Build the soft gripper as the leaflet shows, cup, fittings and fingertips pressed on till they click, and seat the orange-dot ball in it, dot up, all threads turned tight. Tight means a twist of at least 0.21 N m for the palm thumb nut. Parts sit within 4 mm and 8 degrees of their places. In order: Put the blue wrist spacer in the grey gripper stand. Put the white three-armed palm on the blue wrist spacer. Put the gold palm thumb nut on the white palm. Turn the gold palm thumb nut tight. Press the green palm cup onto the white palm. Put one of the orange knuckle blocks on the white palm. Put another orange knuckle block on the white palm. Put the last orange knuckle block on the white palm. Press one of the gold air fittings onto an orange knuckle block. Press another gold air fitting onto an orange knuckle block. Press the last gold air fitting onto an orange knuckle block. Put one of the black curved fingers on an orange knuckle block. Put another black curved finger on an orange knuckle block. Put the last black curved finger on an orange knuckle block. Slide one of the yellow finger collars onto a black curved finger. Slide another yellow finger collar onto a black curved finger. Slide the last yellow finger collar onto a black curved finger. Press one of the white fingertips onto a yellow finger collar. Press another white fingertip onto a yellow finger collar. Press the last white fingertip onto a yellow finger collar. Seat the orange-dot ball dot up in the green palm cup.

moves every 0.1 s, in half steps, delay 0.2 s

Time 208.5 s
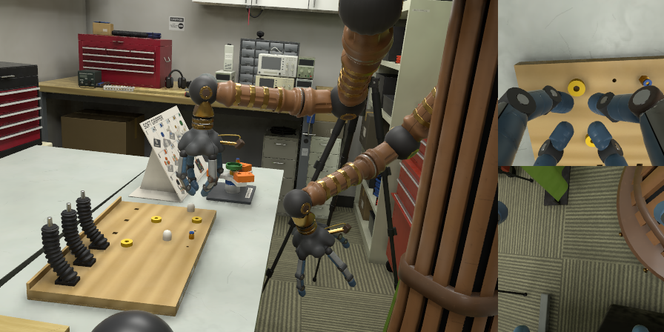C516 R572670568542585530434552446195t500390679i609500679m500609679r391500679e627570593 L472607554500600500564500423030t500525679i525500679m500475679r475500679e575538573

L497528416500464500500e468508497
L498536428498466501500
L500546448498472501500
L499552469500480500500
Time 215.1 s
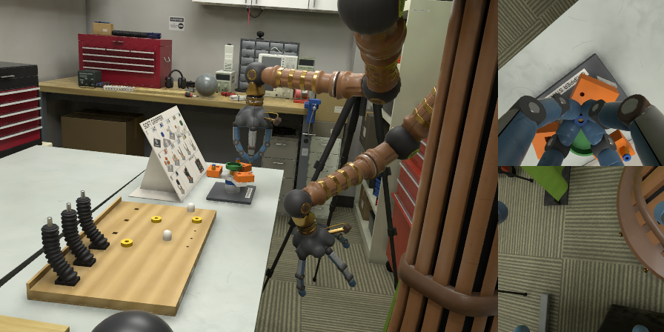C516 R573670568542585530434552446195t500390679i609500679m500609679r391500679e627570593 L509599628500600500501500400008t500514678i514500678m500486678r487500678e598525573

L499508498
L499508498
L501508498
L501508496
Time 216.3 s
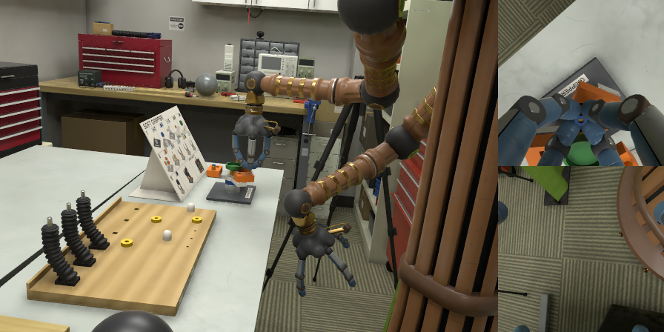C516 R573670568542585530434552446195t500390679i609500679m500609679r391500679e627570593 L509606627500600500501500400008t500514678i514500678m500486678r487500678e597529572

L501506498
L501506498
L499506498
hold
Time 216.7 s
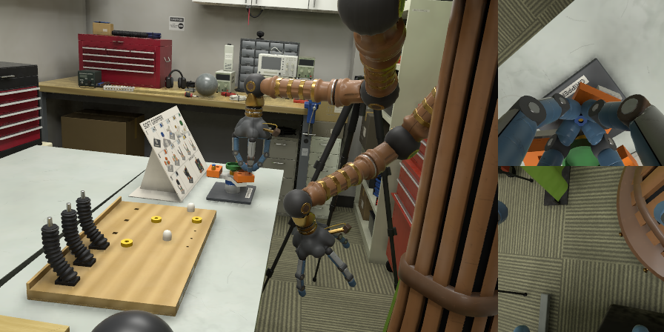C516 R573670568542585530434552446195t500390679i609500679m500609679r391500679e627570593 L509608627500600500501500400008t500514678i514500678m500486678r487500678e597529572

hold
L501498498
hold
hold
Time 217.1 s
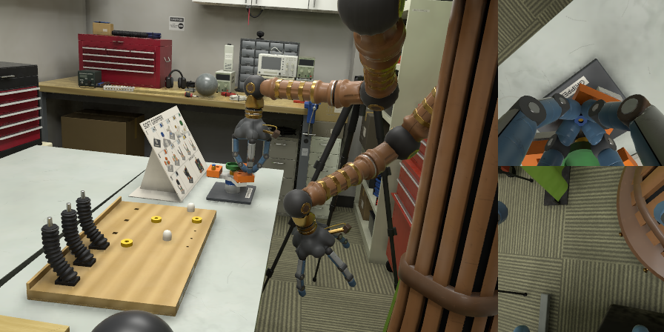C516 R573670568542585530434552446195t500390679i609500679m500609679r391500679e627570593 L508609627500600500501500400008t500514678i514500678m500486678r487500678e597529572

L501502498
L501504498
L501506498
L499506498
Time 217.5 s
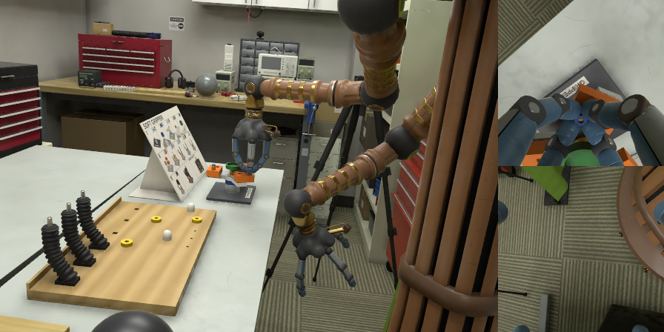C516 R573670568542585530434552446195t500390679i609500679m500609679r391500679e627570593 L509610627500600500501500400008t500514678i514500678m500486678r487500678e597530572

L499508498
L499512498m499515491
L499514496
L499516496
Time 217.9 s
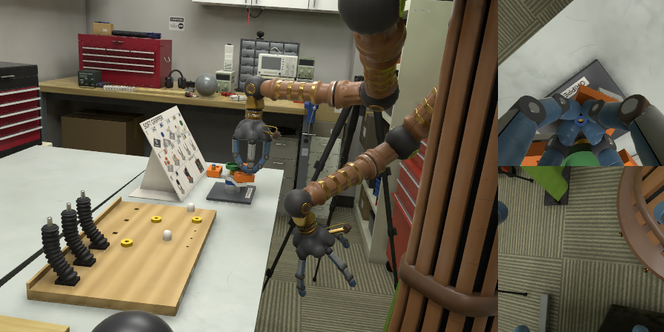C516 R573670568542585530434552446195t500390679i609500679m500609679r391500679e627570593 L509610627500600500501500400008t500514678i514500678m500486677r487500678e597530572

L499518496
L499520496i482500489m500516490r518500489
hold
hold
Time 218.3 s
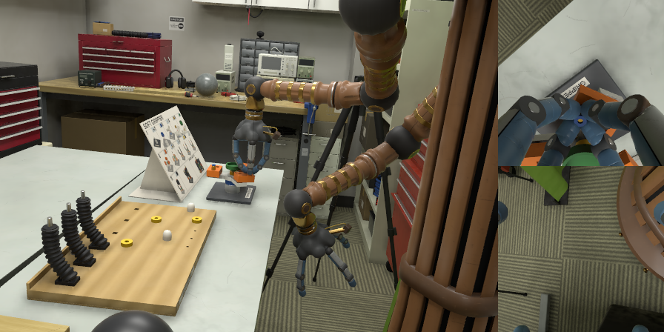C516 R573670568542586530434552446195t500390679i609500679m500609679r391500679e627570593 L509611627500600500501500400008t500513678i514500678m501486677r487500678e597530571

L499512496
L499506496
L499504496
L499500496
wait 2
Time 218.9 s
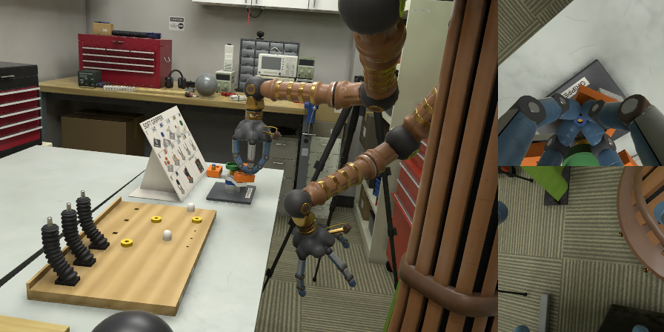C516 R573670568542586530434552446195t500390679i609500679m500609679r391500679e627570593 L509610627500600500501500400008t500513678i514500678m501486677r487500678e597530571

L501498498
hold
hold
hold
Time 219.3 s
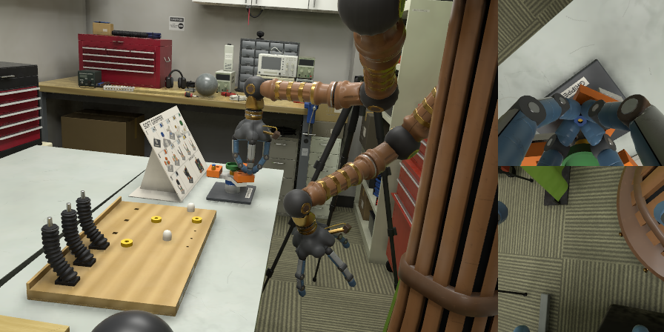C516 R573670568542586530434552446195t500390679i609500679m500609679r391500679e627570593 L509610627500600500501500400008t500513678i514500678m501486677r487500678e597530571

Lt500490495i484500491m499514492r516500491
Lt500496498i493500497m500506497r507500497
L501500498t500501500i501500500m500499500r499500500
hold
L499502498t500502499i501500499m500499499r499500499
Lt500502499i502500499m500498499r498500499
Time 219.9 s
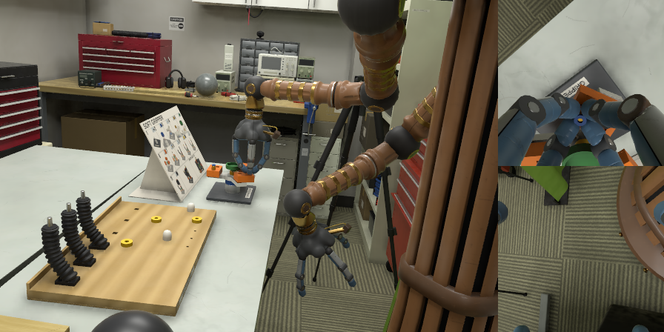C516 R573670568542585530434552446195t500390679i609500679m500609679r391500679e627570593 L509610627500600500501500400010t500514678i515500679m501485678r486500679e597530571

Lt500505500i505500500m500496500r495500500
Lt500511501i511500500m500488501r487500500
Lt500515501i515500501m499484501r483500501
Lt500515501i515500501m499485501r484500501
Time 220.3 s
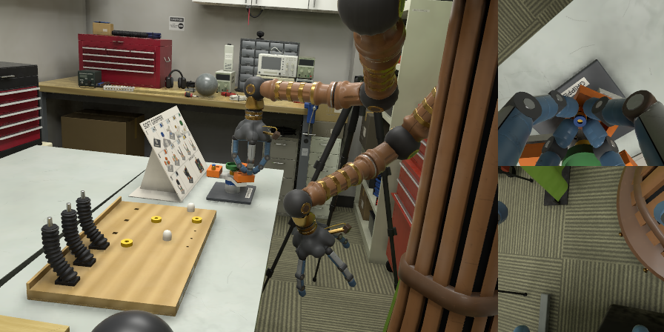C516 R573670568542585530434552446195t500390679i609500679m500609679r391500679e627570593 L509611627500600500501500400018t500519678i519500678m501481677r482500678e597530571

hold
hold
hold
L501498498
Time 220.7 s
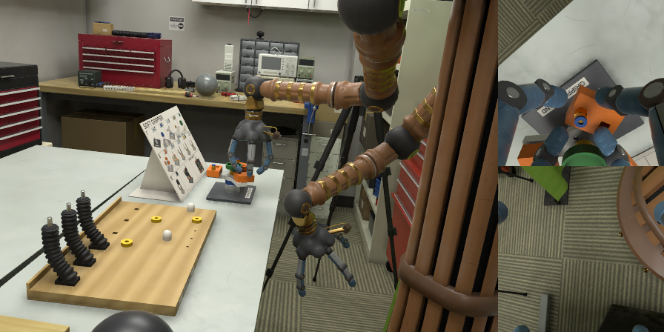C516 R573670568542585530434552446195t500390679i609500679m500609679r391500679e627570593 L509610627500600500501500400049t500535679i534500679m500466678r466500679e597530571

L501496498
L499494498
L499492498
L501484498
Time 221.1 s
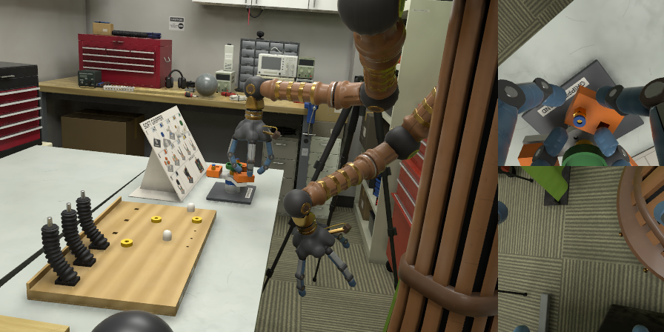C516 R573670568542585530434552446195t500390679i609500679m500609679r391500679e627570593 L509610627500600500501500400052t500536679i536500679m500464678r464500679e597530571

L501474498
L496462493500494500500
L490452488500488500500
L478452473500480500500e494476516
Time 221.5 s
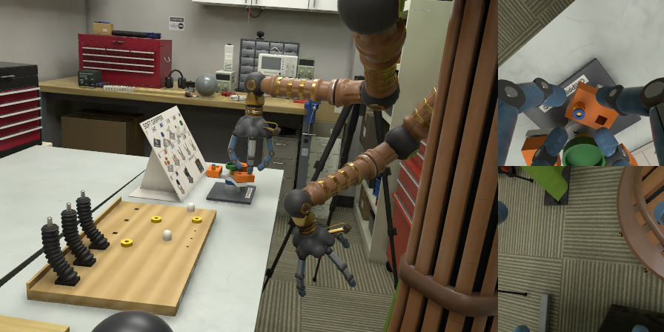C516 R573670568542585530434552446195t500390679i609500679m500609679r391500679e627570593 L509607627500600500501500400052t500536679i536500679m500464678r464500679e597529572

L462460455500472500500e488478516
L450468442500468500500e477486515
L443474433500464500500e471488517
L443482431500464500500
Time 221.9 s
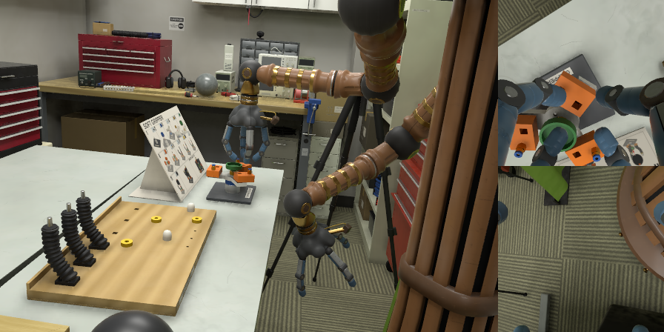C516 R573670568542585530434552446195t500390679i609500679m500609679r391500679e627570593 L502596620500600501519501402052t500536679i536500679m500464678r464500679e597525574

L440486430498464501500
L440488430498464499500
L440488430499464498500e453490518
L440488430500464500500e453488518
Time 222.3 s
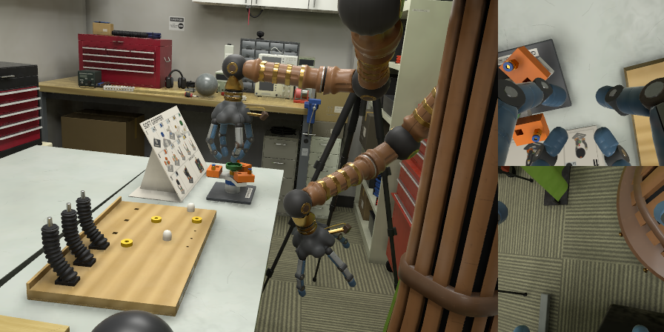C516 R573670568542585530434552446195t500390679i609500679m500609679r391500679e627570593 L489593605500600500546500411052t500536679i536500679m500464678r464500679e591523577

L442488429498464501500e450494514
L442490429498464501500e446496514
L440490430498464501500e441494513
L440488430501464502500e439494511
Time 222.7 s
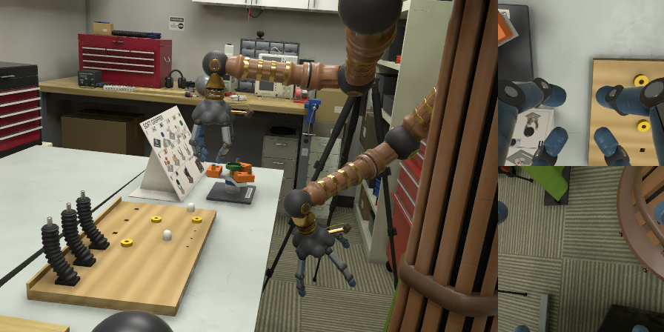C516 R572670568542585530434552446195t500390679i609500679m500609679r391500679e627570593 L476590589500600500569500427052t500536679i536500679m500464678r464500679e581521581

L443488431501464502500e436492510
L442490429498464501500e434492509
L442488429498464501500
L443488431500464500500
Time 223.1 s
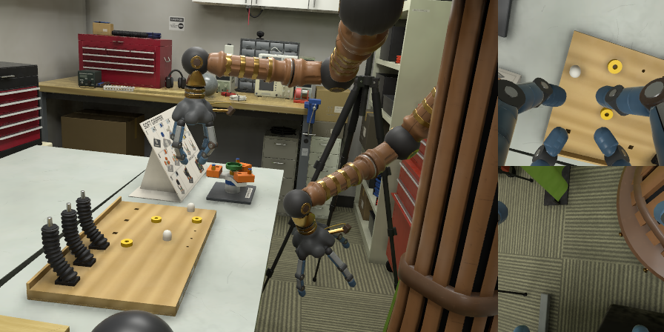C516 R572670568542585530434552446195t500390679i609500679m500609679r391500679e627570593 L464588576500600501584500446052t500536679i536500679m500464678r464500679e568519583

L442488429500464500500
L440490430499464502500e425488499
L441488432499464502500
L443488431500464500500
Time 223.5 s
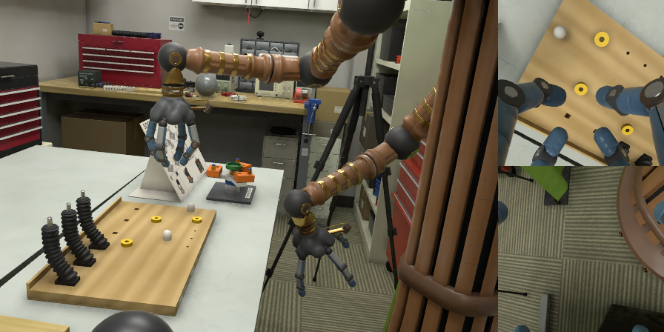C516 R572670568542585530434552446195t500390679i609500679m500609679r391500679e627570593 L450586560501600500596499472052t500536679i536500679m500464678r464500679e551518584

L444488429500464500500
L443488431501464502500e423486485
L443488431499464502500e422482483
L443488431499464502500
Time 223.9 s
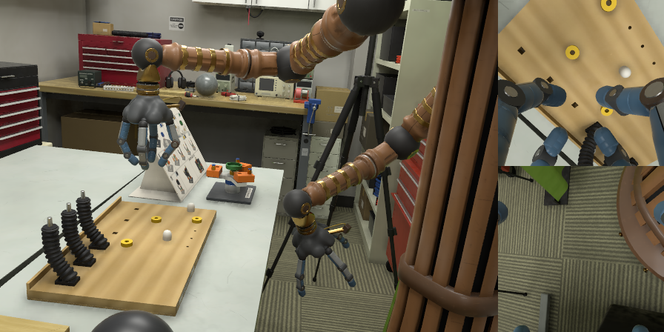C516 R572670568542585530434552446195t500390679i609500679m500609679r391500679e627570593 L437584545501600500600499500052t500536679i536500679m500464678r464500679e533515582

L443488431501464502500
L445490431501464502500
L445494431498464501500e424488466
L443500431498464501500e424488461
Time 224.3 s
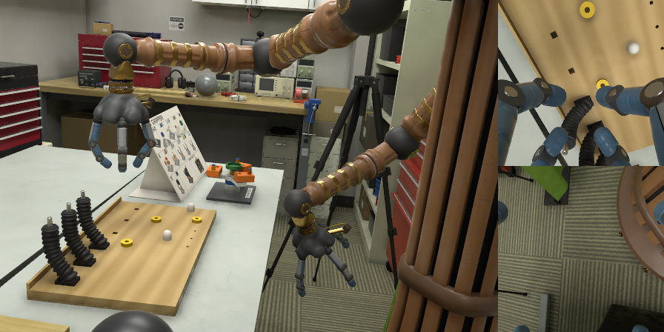C516 R572670568542585530434552446195t500390679i609500679m500609679r391500679e627570593 L423582530500600500596500528052t500536679i536500679m500464678r464500679e516512577

L443506433501464502500e430494458
L457530446501468502500e447508461
L472556460501474502500e468524468
L486570479499484502500e487534477
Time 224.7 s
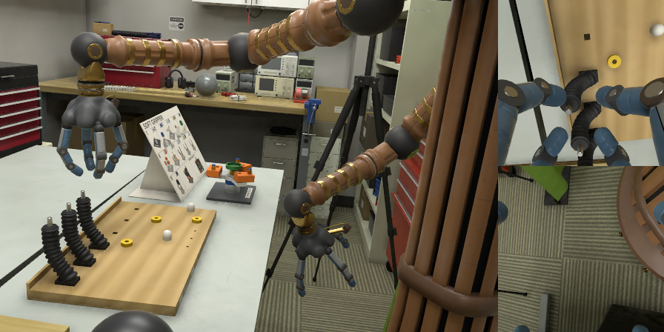C516 R572670568542585530434552446195t500390679i609500679m500609679r391500679e627570593 L409584513501600500583499556052t500536679i536500679m500464678r464500679e498509569

L498572494e500536485
L505564503
L504554501
L504540499
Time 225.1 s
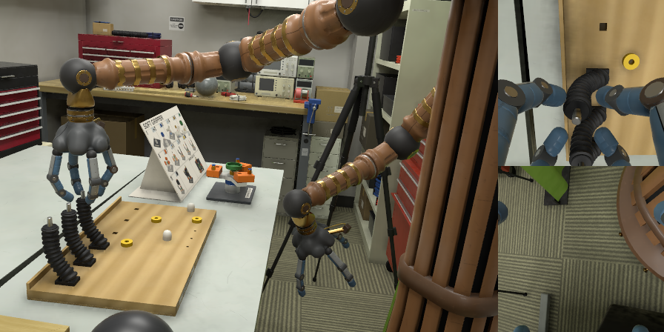C516 R572670568542585530434552446195t500390679i609500679m500609679r391500679e627570593 L405599509501600500577499564052t500536679i536500679m500464678r464500679e493515563

L502528499
L502514501501500502500
hold
hold
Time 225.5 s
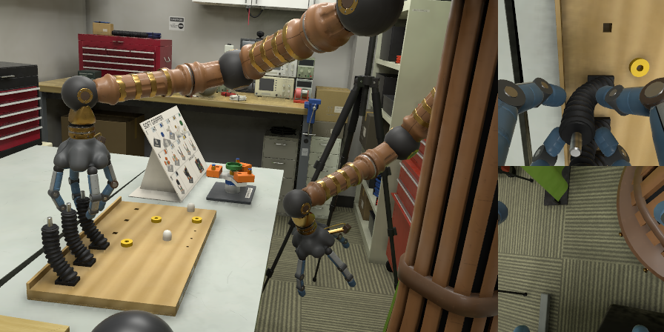C516 R572670568542585530434552446195t500390679i609500679m500609679r391500679e627570593 L405608509501600500577500564052t500536679i536500679m500464678r464500679e494520561

L504496499
hold
hold
hold
hold
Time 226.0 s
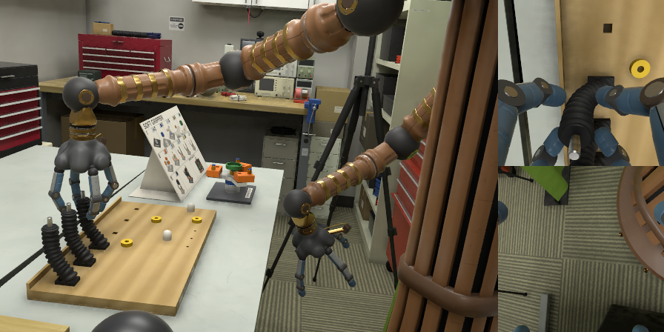C516 R572670568542585530434552446195t500390679i609500679m500609679r391500679e627570593 L406608509500600500577500564052t500536679i536500679m500464678r464500679e495521561

hold
Lt500495500i495500500m500504500r504500500
Lt500490500i490500500m500509500r510500500
Lt500488500i487500500m500511500r512500500
Lt500489500i488500500m500512500r512500500
Lt500495500i494500499m500505500r506500500
Lt500497498i495500497m500503498r504500498
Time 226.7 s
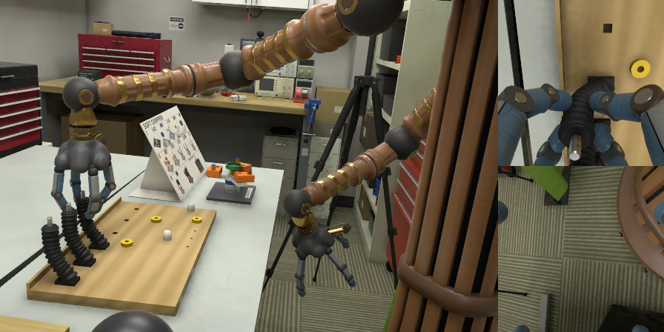C516 R572670568542585530434552446195t500390679i609500679m500609679r391500679e627570593 L406608509500600500577500564035t500527679i527500680m500472679r472500679e495521561

Lt500490494i484500491m500514492r514500492
Lt500484491i476500486m500523487r523501486
L504494499t500481489i471500483m500527484r528501483
L504486499t500481489i471500483m500527484
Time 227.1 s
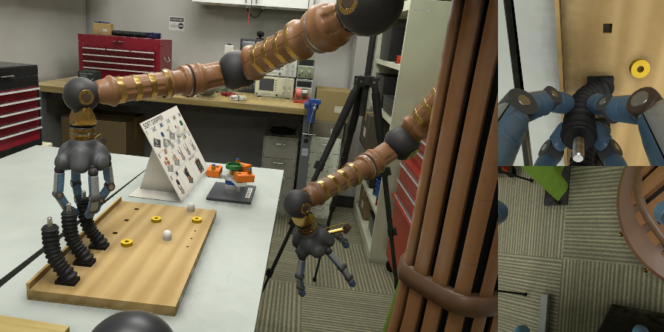C516 R572670568542585530434552446195t500390679i609500679m500609679r391500679e627570593 L406608509500600500577500564028t500523679i523500679m500475679r476499679e495521561

L502478501r528500483
L502472501
L502466501
L505462503e498480507
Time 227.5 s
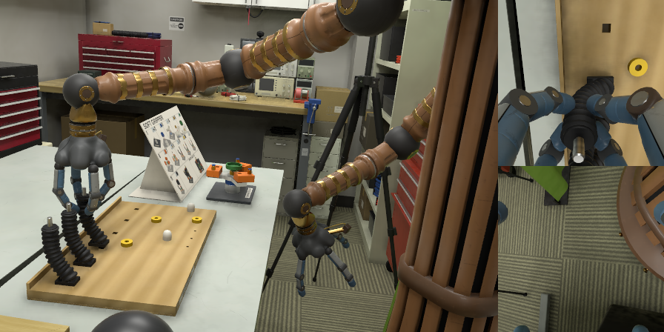C516 R572670568542585530434552446195t500390679i609500679m500609679r391500679e627570593 L406605509500600500577500564027t500522678i523500679m500476678r476500679e495520561

L509460510e501476512
L515458525
L522458541
L530460560500502500500
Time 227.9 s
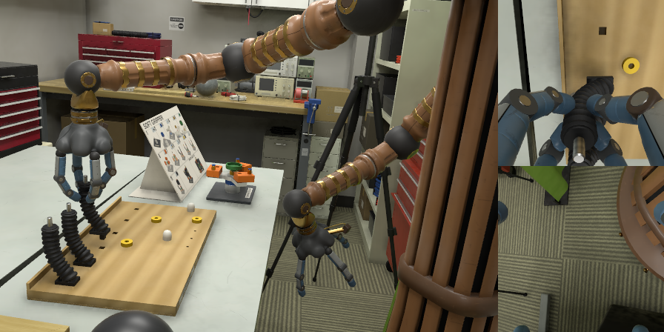C516 R572670568543585530434552446195t500390679i609500679m500609679r391500679e627570593 L407597511500600500577500564027t500522678i523500679m500476678r476500679e496516564

L537464571
L542468580e555478540
L546470587e559478539
L547472591e562482536
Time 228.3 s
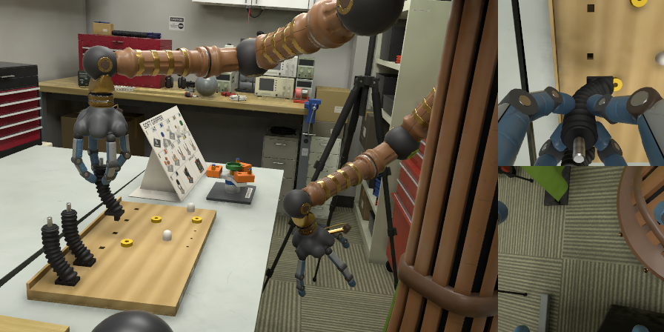C516 R572670568543585530434552446195t500390679i609500679m500609679r391500679e627570593 L413590525499600500577501564027t500522678i523500679m500476678r476500679e505512572

L546474589499502498500e561482532
L544476589e558480529
L545476591e560482527
L547476591502502499500e559484523
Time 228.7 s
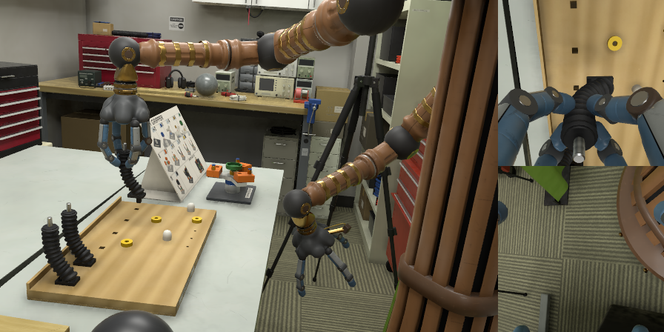C516 R572670568543585530434552446195t500390679i609500679m500609679r391500679e627570593 L423584545500600500578501563027t500522678i523500679m500476678r476500679e519507580

L547476591e558480521
L545476591500502500500
L544474589
L546474589
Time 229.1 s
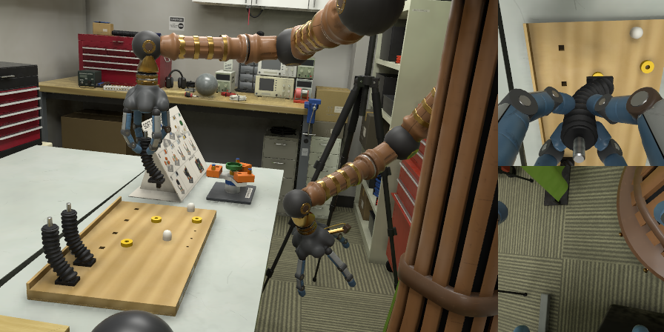C516 R572670568542585530434552446195t500390679i609500679m500609679r391500679e627570593 L433579566500600500578500562027t500522678i523500679m500476678r476500679e534503586

L547476591502502499500e543480511
L547476591e540478509
L546476589e538480508
L546476589e531486506
